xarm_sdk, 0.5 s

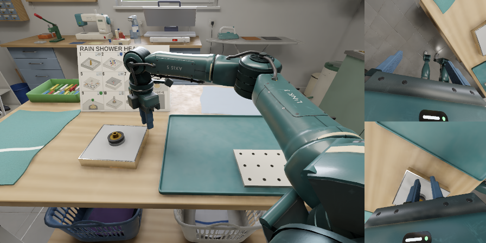R 556 -218 94, 1 0 -100, -100 -7 -1, 26. L 481 244 253, 0 0 -100, 0 -100 0, 110. Base. Head -35 36. Camera 102 -50 439, 67 -46 -59, -57 -82 0
right.set_servo_cartesian([556.0, -218.1, 94.4, -179.5, -0.2, -85.8])
right.set_gripper_position(199)
left.set_servo_cartesian([480.6, 244.3, 253.4, 180.0, 0.0, 0.1])
left.set_gripper_position(850)
base.move(0.0, 0.0, 0.0)
head.move(-34.5, 35.9)

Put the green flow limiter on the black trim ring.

right.set_servo_cartesian([507.7, -337.9, 95.6, -179.8, 0.0, -89.9])
left.set_servo_cartesian([480.5, 244.2, 253.2, 180.0, 0.0, 0.1])
base.move(0.1, 0.1, 0.0)
